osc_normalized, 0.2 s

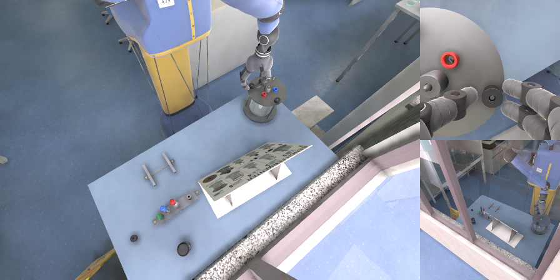R 544 159 193, -1 1 -100, -57 -82 0, 31, tips 0 -27 176, 15 25 178, -15 26 178. Base. Camera 962 -373 922, -35 24 -90, 55 83 0

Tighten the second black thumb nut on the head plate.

[-0.008, -0.001, -0.002, -0.004, -0.001, 0.599, 0.60, 0.000, 0.000, 0.000, 0.000, 0.000, 0.000, 0.000, 0.000, 0.000, 0.000, 0.000, 0.000]
